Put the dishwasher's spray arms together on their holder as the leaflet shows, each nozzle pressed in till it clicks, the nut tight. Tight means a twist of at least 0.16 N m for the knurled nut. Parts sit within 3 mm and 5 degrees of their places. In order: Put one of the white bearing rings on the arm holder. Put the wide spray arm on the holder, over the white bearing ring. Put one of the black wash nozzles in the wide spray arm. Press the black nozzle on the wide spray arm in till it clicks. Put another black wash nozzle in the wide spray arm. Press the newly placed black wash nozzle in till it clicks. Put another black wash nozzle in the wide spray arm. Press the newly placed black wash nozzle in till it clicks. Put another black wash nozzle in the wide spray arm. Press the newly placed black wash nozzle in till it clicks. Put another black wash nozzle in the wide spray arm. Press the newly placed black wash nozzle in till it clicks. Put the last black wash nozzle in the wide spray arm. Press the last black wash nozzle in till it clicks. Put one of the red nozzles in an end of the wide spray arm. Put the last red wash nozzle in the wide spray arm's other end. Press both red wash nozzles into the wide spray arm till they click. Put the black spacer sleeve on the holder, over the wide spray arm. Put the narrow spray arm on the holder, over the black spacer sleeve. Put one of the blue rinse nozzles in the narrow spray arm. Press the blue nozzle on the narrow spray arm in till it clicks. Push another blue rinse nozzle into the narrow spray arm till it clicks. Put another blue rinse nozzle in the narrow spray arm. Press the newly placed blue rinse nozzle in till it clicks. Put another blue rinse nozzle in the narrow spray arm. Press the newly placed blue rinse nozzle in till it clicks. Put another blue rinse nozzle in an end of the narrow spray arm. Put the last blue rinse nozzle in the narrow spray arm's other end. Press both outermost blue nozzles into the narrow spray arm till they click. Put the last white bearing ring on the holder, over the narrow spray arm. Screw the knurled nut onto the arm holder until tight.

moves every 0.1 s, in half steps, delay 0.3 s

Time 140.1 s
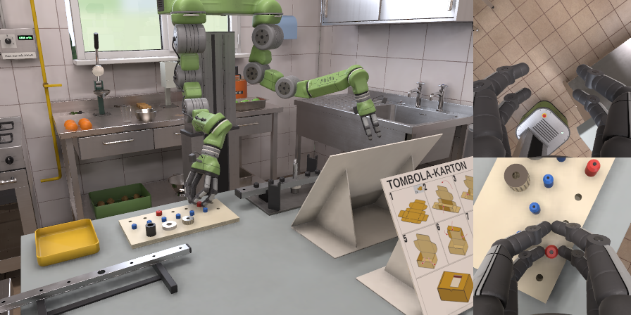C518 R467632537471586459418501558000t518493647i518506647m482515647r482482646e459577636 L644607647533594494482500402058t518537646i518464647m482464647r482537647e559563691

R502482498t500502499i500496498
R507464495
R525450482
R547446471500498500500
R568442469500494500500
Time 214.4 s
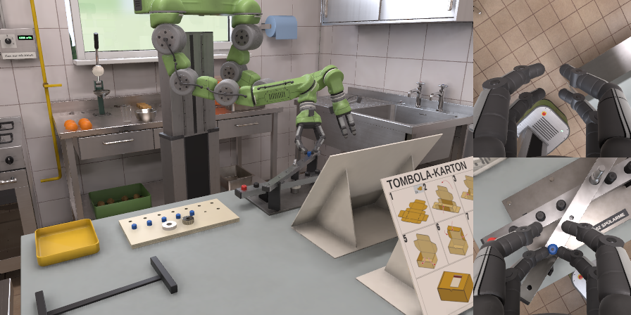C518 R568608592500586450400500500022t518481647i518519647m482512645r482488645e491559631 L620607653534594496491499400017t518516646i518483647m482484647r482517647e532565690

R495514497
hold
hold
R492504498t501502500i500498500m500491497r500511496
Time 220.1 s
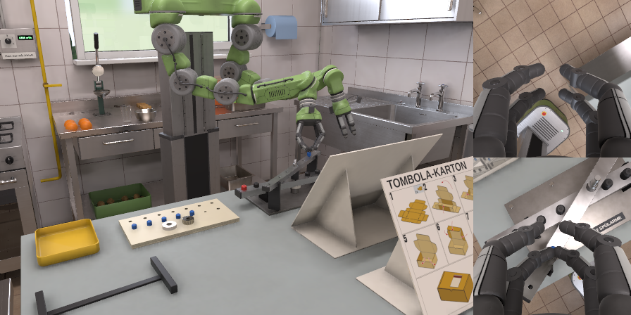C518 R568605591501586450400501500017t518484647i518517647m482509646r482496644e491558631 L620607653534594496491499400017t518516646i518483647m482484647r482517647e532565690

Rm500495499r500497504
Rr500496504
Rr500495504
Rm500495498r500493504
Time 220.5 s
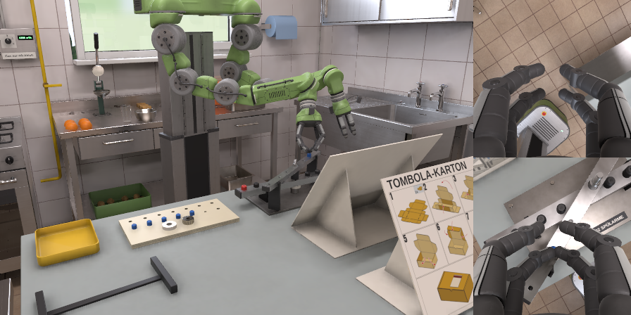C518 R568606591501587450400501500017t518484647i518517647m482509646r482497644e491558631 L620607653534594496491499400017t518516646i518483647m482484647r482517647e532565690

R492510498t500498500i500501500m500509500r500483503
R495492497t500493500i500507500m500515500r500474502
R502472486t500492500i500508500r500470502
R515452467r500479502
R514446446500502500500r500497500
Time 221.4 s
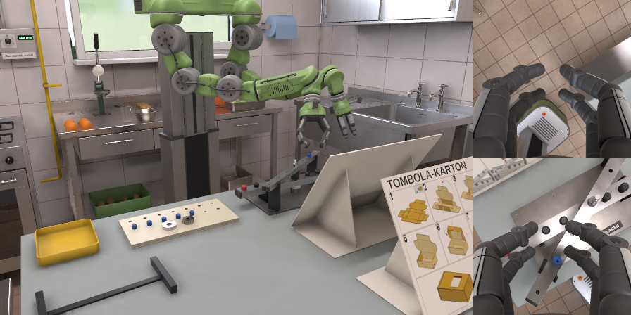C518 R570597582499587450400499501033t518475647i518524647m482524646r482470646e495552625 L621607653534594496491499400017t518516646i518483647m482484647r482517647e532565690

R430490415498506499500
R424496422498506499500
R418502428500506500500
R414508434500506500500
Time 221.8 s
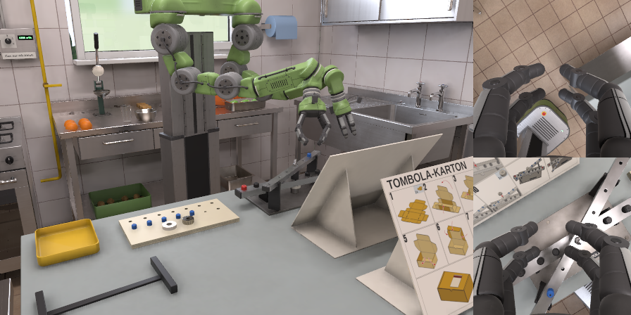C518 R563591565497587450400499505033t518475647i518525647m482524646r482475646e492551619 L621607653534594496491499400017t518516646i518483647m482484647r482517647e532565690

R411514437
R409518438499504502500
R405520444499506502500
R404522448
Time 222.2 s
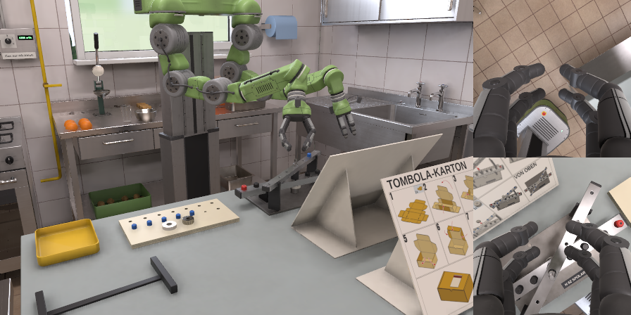C518 R544592548496587451400500509033t518475647i518525647m482524646r482475646e479558613 L621607653534594496491499400017t518516646i518483647m482484647r482517647e532565690

R405528452500504500500
R405530454500506500500
R403532460
R402536464498504501500
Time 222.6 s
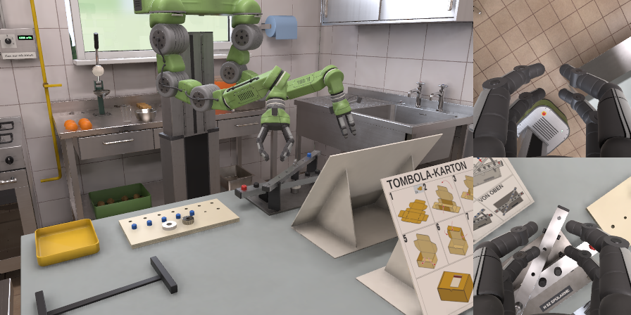C518 R525597535494587451401500512033t518475647i518525647m482524646r482475646e468563612 L620607653534594496491499400017t518516646i518483647m482484647r482517647e532565690

R404540466498504501500
R402542470500504500500e455516513
R403544476500504500500
R404548481
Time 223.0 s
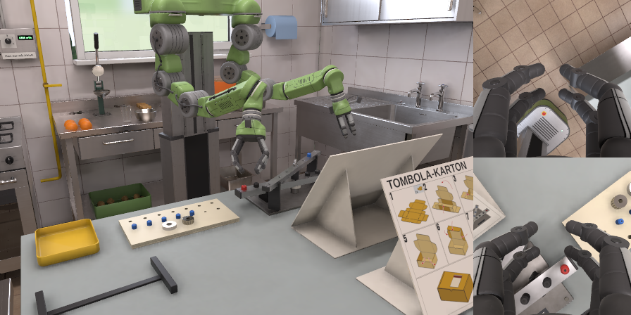C518 R504604527493587451401500515033t518475647i518525647m482524646r482475646e457569613 L620607653534594496491499400017t518516646i518483647m482484647r482517647e532565690

R405552485
R407554490499502502500
R412554495
R424550498
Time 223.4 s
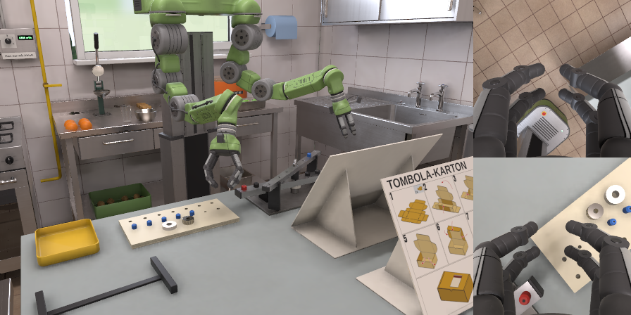C518 R484614521492587451401500517033t518475647i518525647m482524646r482475646e448573618 L620607653534594496491499400017t518516646i518483647m482484647r482517647e532565690

R444538502
R464524503
R483510502
hold
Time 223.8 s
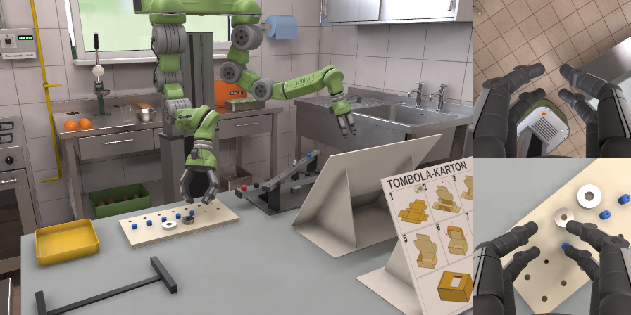C518 R468624520491587451402499517033t518475647i518525647m482524646r482475646e443576621 L620607653534594496491499400017t518516646i518483647m482484647r482517647e532565690

hold
hold
hold
hold
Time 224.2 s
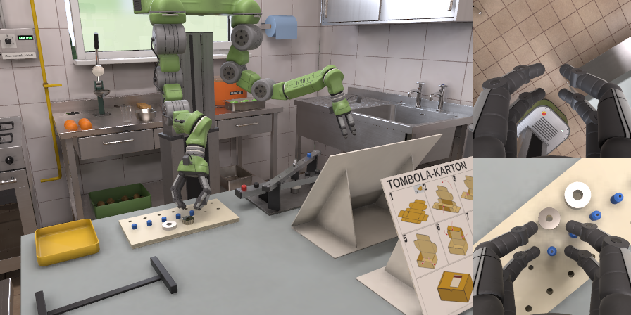C518 R464628520491587451402499517033t518475647i518525647m482524646r482475646e442577623 L620607653534594496491499400017t518516646i518483647m482484647r482517647e532565690

R499500502
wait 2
R499498502
hold
R499502502t500505500i500495500m500496500r500504500
R499512502m500495500r500505500
R499518504t500505500i500494500
R499514502t500505500i500494500m500495500r500505500
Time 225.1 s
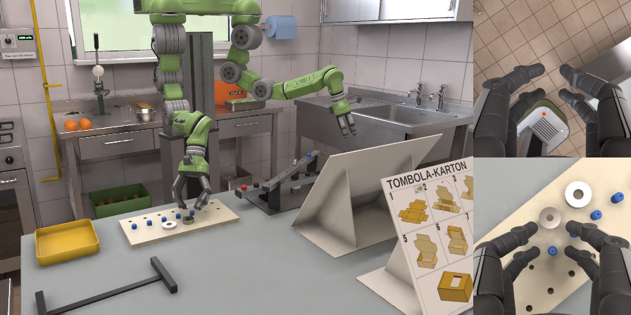C518 R464628520491587451402499518031t518476647i518524647m482523646r482476646e442577623 L620607653534594496491499400017t518516646i518483647m482484647r482517647e532565690

R499510502t500505500i500494500m500495500r500505500
Rt500505500i500494500m500495500r500505500
Rt500505500i500494500m500495500r500505500
R498500501t500505500i500494500m500495500r500505500
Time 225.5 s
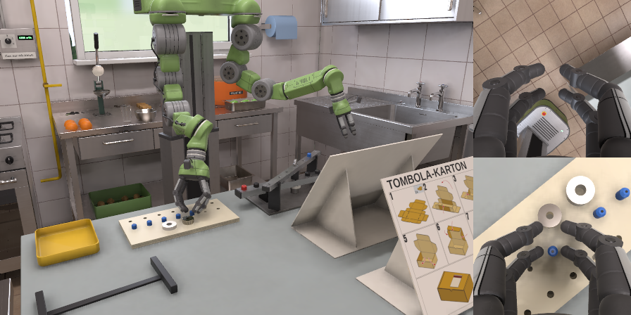C518 R464631520491587451402499518019t518483647i518517647m482518647r482481646e442578623 L620607653534594496491499400017t518516646i518483647m482484647r482517647e532565690

Rt500505500i500494500m500495500r500505500
R498502501t500505500i500494500m500500499r500500499
Rt500505500i500494500m500500499r500500499
R499504502t500502499i500496498m500495498r500505498
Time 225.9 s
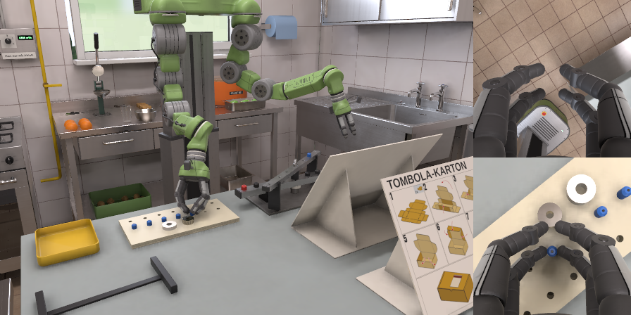C518 R464632521491587451402499518004t518490647i518510647m482513647r482486647e442578623 L620607653534594496491499400017t518516646i518483647m482484647r482517647e532565690

Rt500509495i500486492m500483494r500517494
Rt500506496i500490494m500486496r500514496
Rt500501499i500497499m500493499r500506499
R498500501i500497499m500494498
R498494499t500502499r500506498
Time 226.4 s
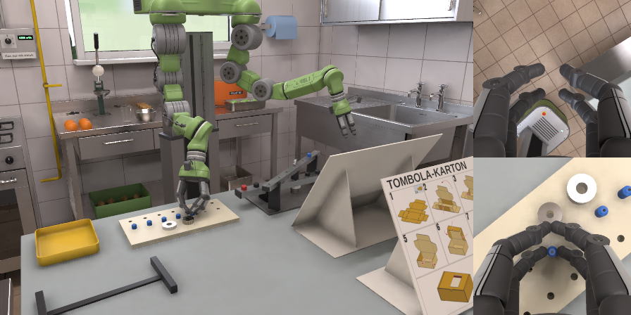C518 R464632521491587451402499518000t518493646i518505646m482513647r482487647e442578623 L620607653534594496491499400017t518516646i518483647m482484647r482517647e532565690

R501476498
R510456492
R525440484
R543430478500498500500
R559424481
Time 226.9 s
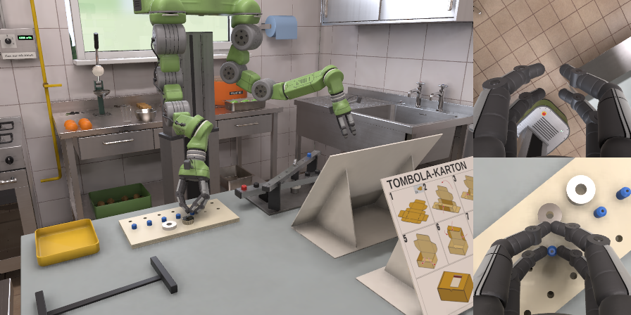C518 R465629520491587451402499518000t518492646i518505646m482513647r482486647e442577622 L620607652534594497491499400017t518516646i518483647m482484647r482517647e532565690

R573424489500496500500t500502499i500497498
R581428501
R586434512501496498500
R589442524501494498500
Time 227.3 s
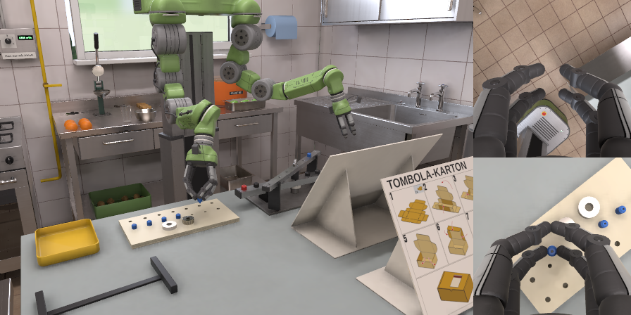C518 R475614516491587451401499516000t518492646i518505646m482513647r482486647e448572614 L620607653534594496491499400017t518516646i518483647m482484647r482517647e532565690

R591448532500494500500
R589458538500494500500
R592462543
R590468551501496498500
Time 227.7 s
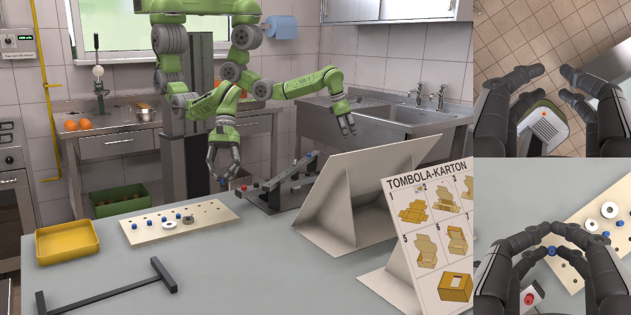C518 R494601519493587450401499513000t518492646i518506646m482513647r482486647e456566611 L620607653534594497491500400017t518516646i518483647m482484647r482517647e532565690

R588474557501494498500
R587480561501494498500
R584484564500494500500
R583488568500494500500
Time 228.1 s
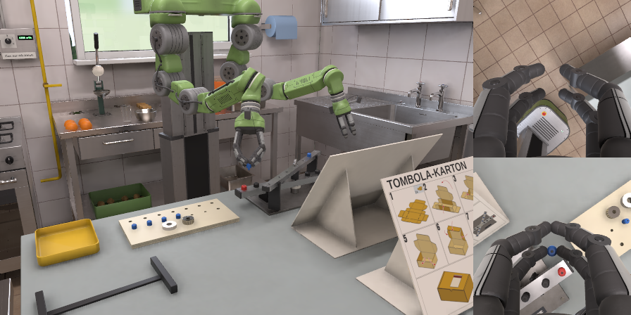C518 R514594529495586450400500509000t518492646i518506646m482513647r482486647e464562611 L620607653534594497491500400017t518516646i518483647m482484647r482517647e532565690

R580494571501494498500
R577500576
R572504579501496498500
R569510583500494500500
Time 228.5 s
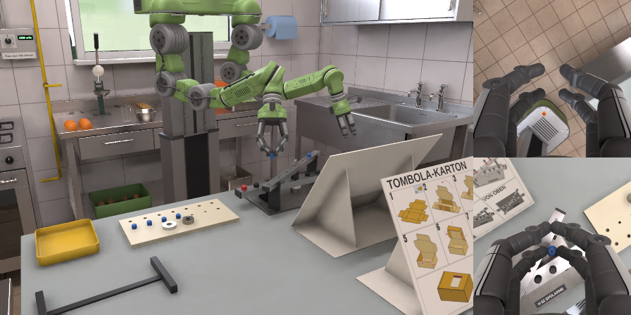C518 R530591540497586450400500506000t518492646i518506646m482513647r482486647e471560614 L620607653534594497491499400017t518516646i518483647m482484647r482517647e532565690

R564516585
R557522588502496499500
R549528588
R539534587501498498500
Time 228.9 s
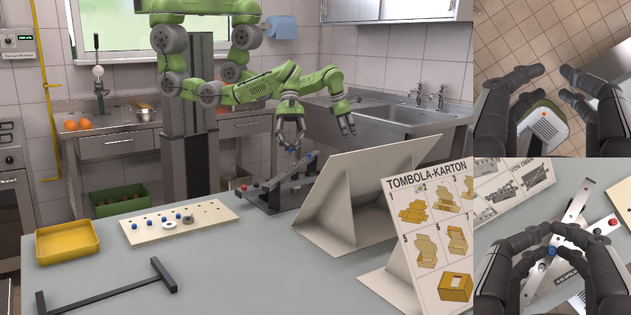C518 R548593559499586449400500502000t518492646i518506646m482513647r482486647e481558620 L621607653534594497491499400017t518516646i518483647m482484647r482517647e532565690

R527534578
R515528560
R507518537
R500508516
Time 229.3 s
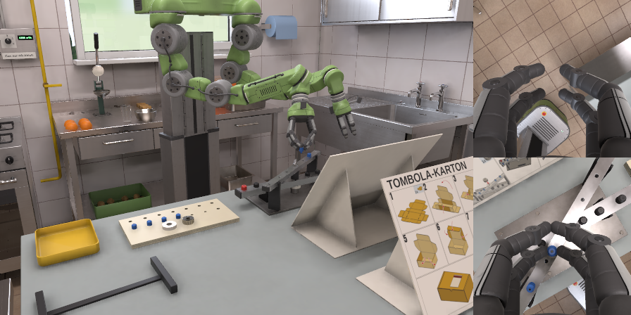C518 R559599578500586450400500501000t518492646i518506646m482513647r482486647e485559627 L621607653534594496491499400017t518516646i518483647m482484647r482517647e532565690

R497500503
hold
hold
hold
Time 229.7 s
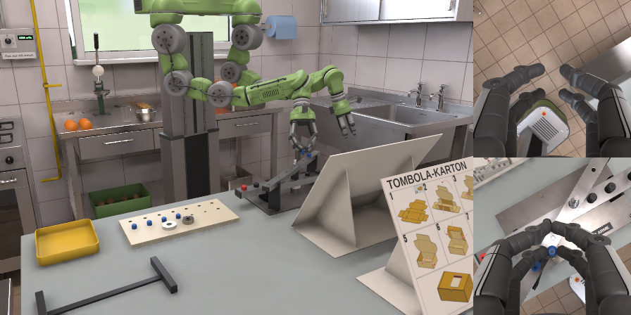C518 R560603585500586450400500501000t518492646i518506646m482513647r482486647e485560629 L621607653534594496491499400017t518516646i518483647m482484647r482517647e532565690

hold
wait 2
R495502488
R494506478
R494510478
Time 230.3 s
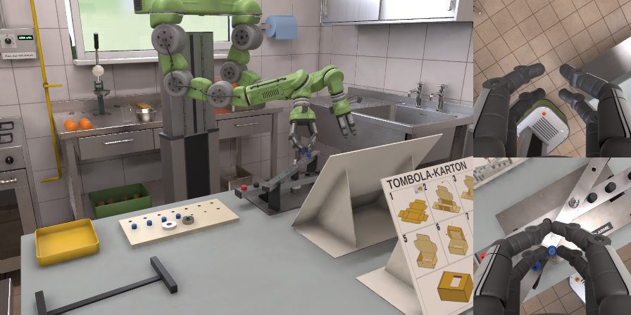C518 R561603585500586450400500501000t518492646i518506646m482513647r482486647e485560629 L621607653534594496491499400017t518516646i518483647m482484647r482517647e532565690

R496510482
R496510491
R497510497
R496510499
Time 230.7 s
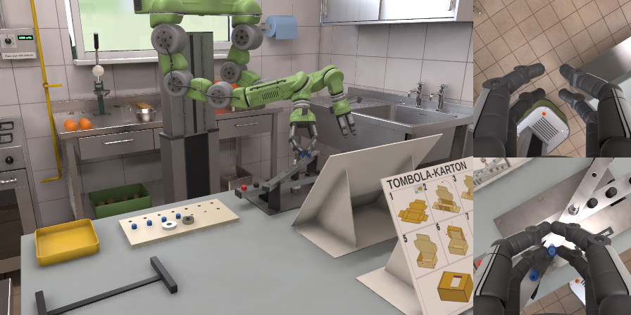C518 R560605580500587450400500501000t518492646i518506646m482513647r482486647e485561627 L621607653534594496491499400017t518516646i518483647m482484647r482517647e532565690

R496506499
R496506501
R496506501
hold
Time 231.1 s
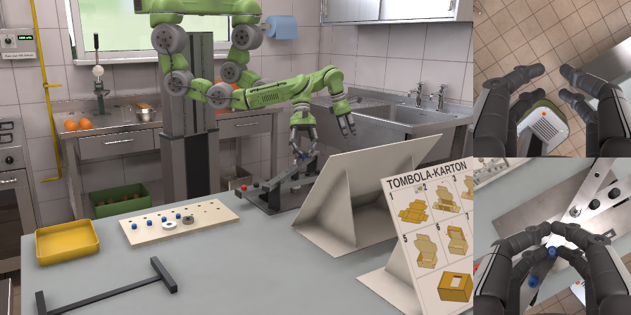C518 R560607580500586450400500501000t518492646i518506646m482513647r482486647e485562627 L621607653534594496491499400017t518516646i518483647m482484647r482517647e532565690

hold
Rt500491501i500509501m500485494r500515494
hold
Ri500509501
Rm500486494
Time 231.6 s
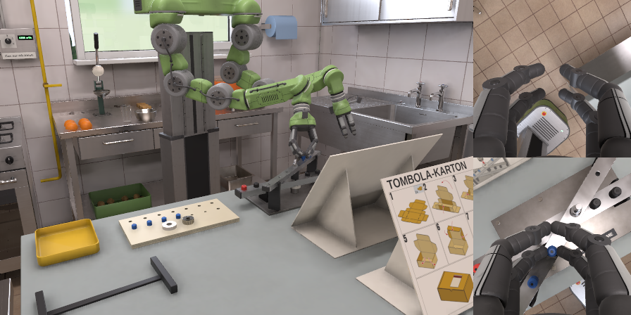C518 R560607580500587450400501501000t518491646i518507646m482512647r482486647e485562627 L621607653534594496491499400017t518516646i518483647m482484647r482517647e532565690

Ri500503500
hold
hold
hold
hold
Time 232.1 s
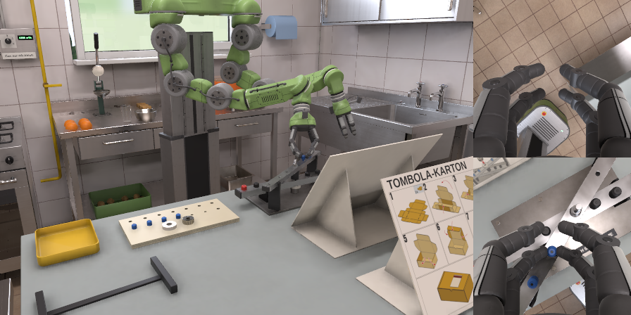C518 R560607580500587450400501501016t518484647i518516647m482512646r482486647e485562627 L621607653534594496491499400017t518516646i518483647m482484647r482517647e532565690

R496508499
R496512499
R496516501
R496518499
R496518499
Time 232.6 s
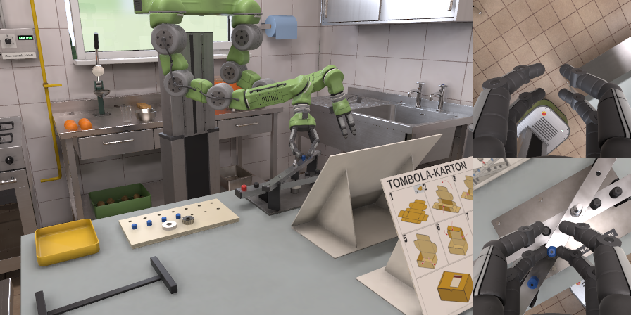C518 R560607580500586450400501501017t518484647i518516647m482512646r482487646e485562627 L620607653534594496491499400017t518516646i518483647m482484647r482517647e532565690

R494518498
hold
hold
Rr500510497
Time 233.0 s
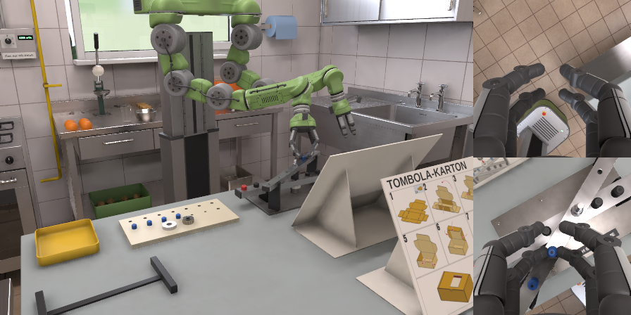C518 R560608580501586450400501501017t518484647i518516647m482512646r482487646e485562627 L620607653534594496491499400017t518516646i518483647m482484647r482517647e532565690

hold
Rm500489496r500508497
R496504499m500496499r500503499
R496498499m500501500r500500501
R496496499t500498500i500502500r500499500
R496494501t500497500i500503500m500502500r500499500
R496488501t500497500i500504500m500502500r500498499
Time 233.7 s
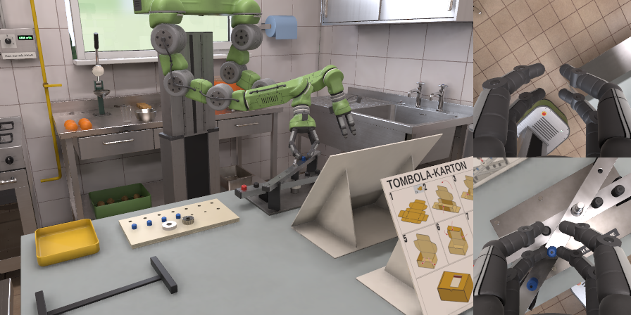C518 R560609580500587450400501501017t518484647i518516647m482513646r482486646e485562627 L620607653534594496491499400017t518516646i518483647m482484647r482517647e532565690

R496478501i500501500m500502500
R496474501m500503500r500498500
R496476501m500503500r500498500
R498486499r500498501
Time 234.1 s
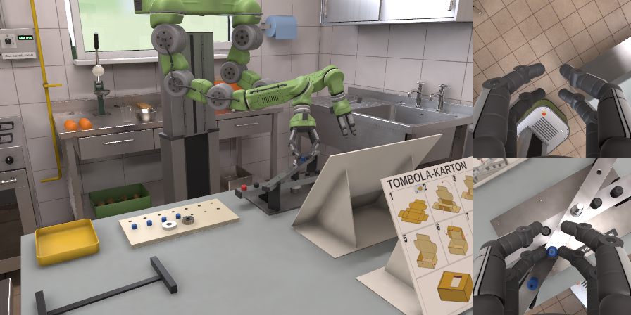C518 R560608580500587450400500500022t518481647i518519647m482515646r482484646e485562627 L621607653534594496491499400017t518516646i518483647m482484647r482517647e532565690

R498494499
hold
Rt500501500m500501501r500499500
Rt500504500i500497500m500491501r500509500
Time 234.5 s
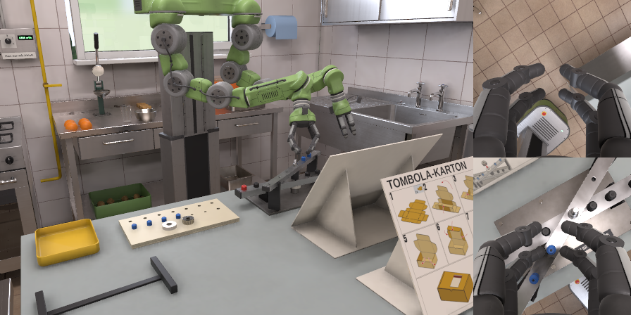C518 R560603580500587450400501500023t518480647i518519647m482518646r482482646e485561627 L620607653534594496491499400017t518516646i518483647m482484647r482517647e532565690

Rm500488499r500513498
Rt500502500m500487497r500513497
hold
hold
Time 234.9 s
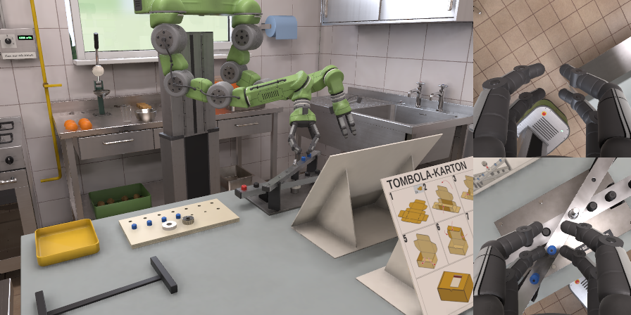C518 R560603580500587450400500501019t518483647i518518647m482515647r482485647e485561627 L621607653534594496491499400017t518516646i518483647m482484647r482517647e532565690

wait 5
R498502499
R498506499
R498506499
R498506499
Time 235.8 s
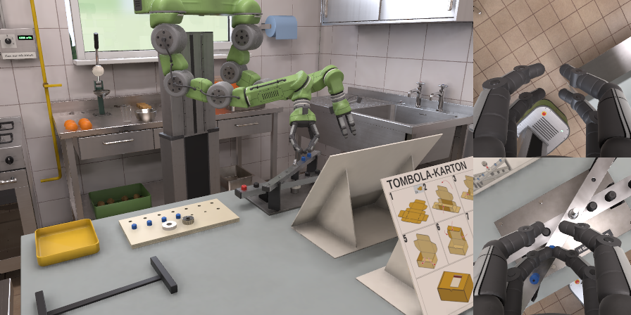C518 R560603580500586450400500501016t518484647i518516646m482507645r482493645e485561627 L621607653534594496491499400017t518516646i518483647m482484647r482517647e532565690

R496506499
R496508499
R496512501
R496518501m500497499r500504499
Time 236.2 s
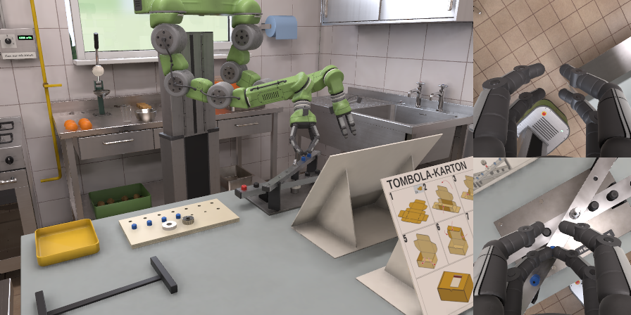C518 R560605579500586450400500501016t518484647i518516646m482507645r482493645e485561627 L621607653534594496491499400017t518516646i518483647m482484647r482517647e532565690

Rm500494498r500506498
R496516501m500491498r500508498
Rm500488497r500510497
Rr500512496
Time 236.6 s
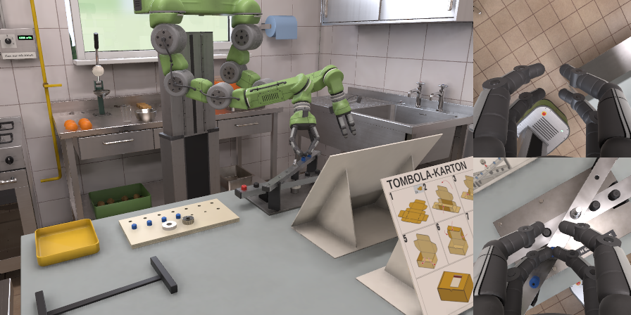C518 R560606579501586449400501501016t518484647i518516646m482507645r482493645e485562626 L620607653534594496491499400017t518516646i518483647m482484647r482517647e532565690

R496514501m500490497r500510497
R496498499m500497499r500503499
R498480493i500501500m500501499r500499499
R507460473t500498500i500502500m500503499r500498499
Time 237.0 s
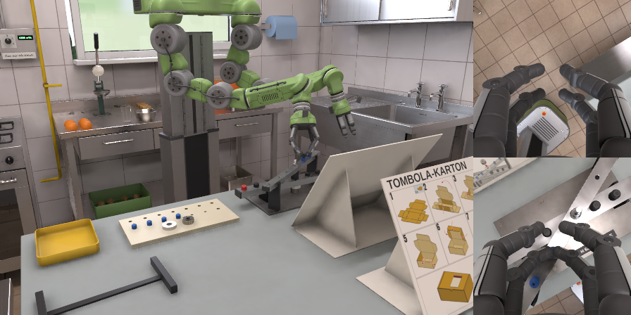C518 R560606579501586450400501500016t518484647i518516646m482507646r482494646e485561626 L620607653534594496491499400017t518516646i518483647m482484647r482517647e532565689

R513448450t500493500i500507500m500512500r500487500
R503450426500502500500t500491500i500510500m500515501r500483501
R484456411500504500500t500494500i500507500m500513501
R465464406500504500500i500503500r500492501
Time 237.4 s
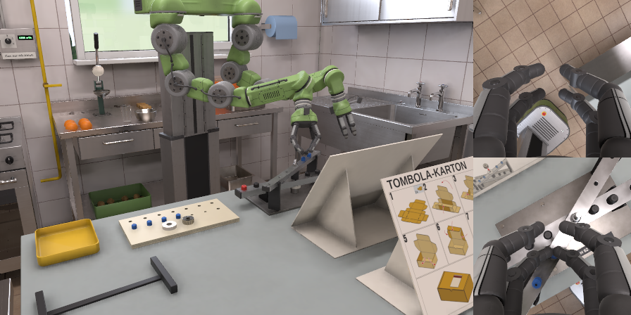C518 R562600575500587450400500500019t518483647i518517646m482509645r482492645e488558624 L621607653534594496491499400017t518516646i518483647m482484647r482517647e532565690

R448474407500504500500
R434484412498506499500
R426490420498506499500m500501500
R418496426
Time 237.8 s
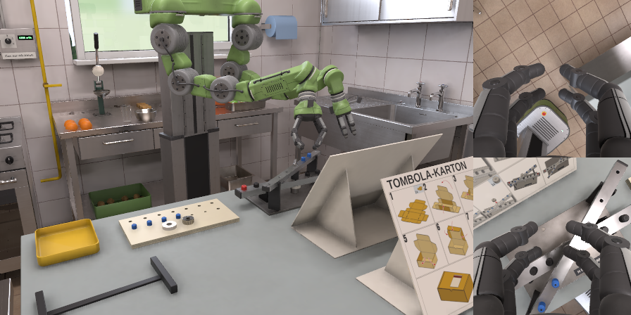C518 R560593559499587450400500503034t518475647i518525647m482523646r482477646e489554617 L621607653534594496491499400017t518516646i518483647m482484647r482517647e532565690

R413500431500504500500e456508478
R409508436500506500500
R409512438500506500500
R407516444500506500500
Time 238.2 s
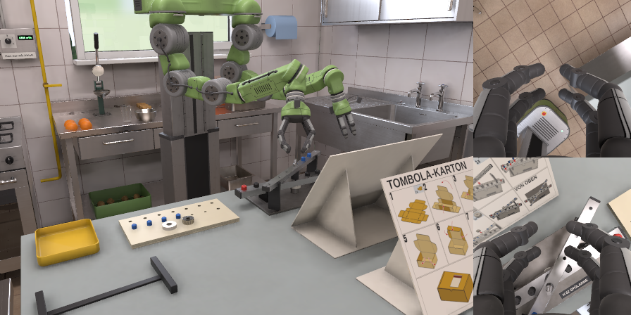C518 R545591542497587450400500506034t518475647i518525647m482524646r482476647e482556611 L621607653534594496491499400017t518516646i518483647m482484647r482517647e532565690

R404516448
R403520451498504501500
R402522455498504501500
R401526459499504502500
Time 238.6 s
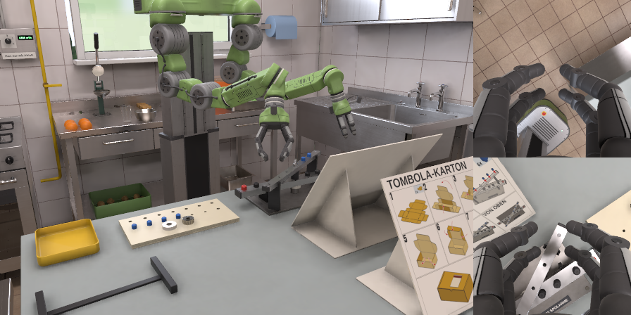C518 R526593528496587451400501510034t518475647i518525647m482524646r482476647e471559607 L620607653534594496491499400017t518516646i518483647m482484647r482517647e532565690

R401528461500504500500
R400532465500504500500
R401534469500504500500
R401538474499504502500
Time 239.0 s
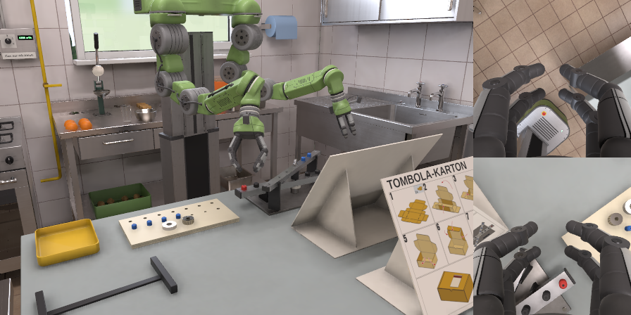C518 R503599517494587451401500513034t518475647i518525647m482524646r482476647e459565607 L620607653534594496491499400017t518516646i518483647m482484647r482517647e532565690

R400540478
R401542484498504499500
R402546488
R403550493
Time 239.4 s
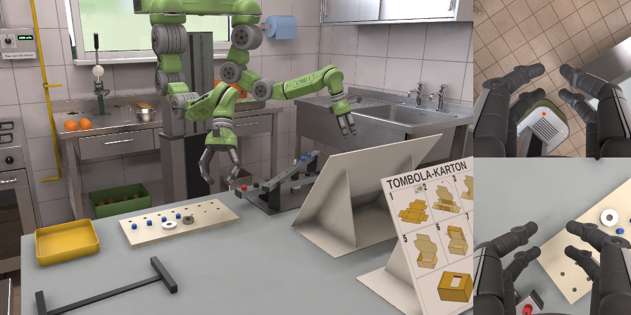C518 R484606511493587451401500515034t518475647i518525647m482524646r482476647e453568608 L620607653534594496491499400017t518516646i518483647m482484647r482517647e532565690

R404550497499502502500
R410554503
R419550507
R438542508
